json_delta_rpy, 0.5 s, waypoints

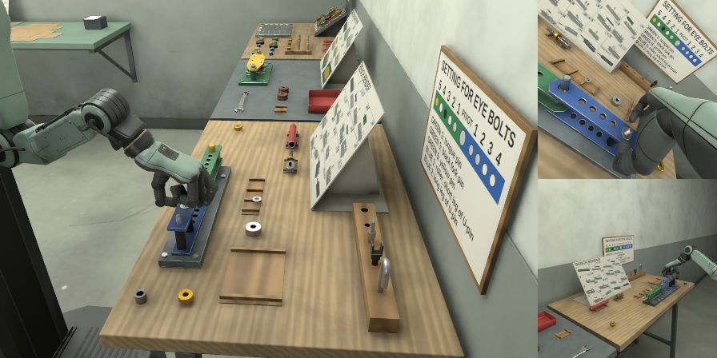R 482 -86 91, 4 -4 -100, 100 3 4, 24, tips 22 27 129, 22 86 130, 8 53 86, -13 49 77. Base. Camera 750 -856 626, -10 86 -50, 99 11 -1

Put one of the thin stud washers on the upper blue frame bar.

{"arm": {"position": {"x": -0.2, "y": 0.0, "z": -0.9}, "grip": 0.17, "thumb": {"thumb_x": 0.1, "thumb_y": 3.0, "thumb_z": 0.2}, "index": {"index_x": 0.5, "index_y": -3.8, "index_z": 0.0}, "middle": {"middle_x": 0.0, "middle_y": -0.1, "middle_z": 3.9}, "ring": {"ring_x": 0.0, "ring_y": -0.7, "ring_z": 2.4}}, "base": {"forward": 0.2, "left": 0.0, "turn_left": 0.0}}
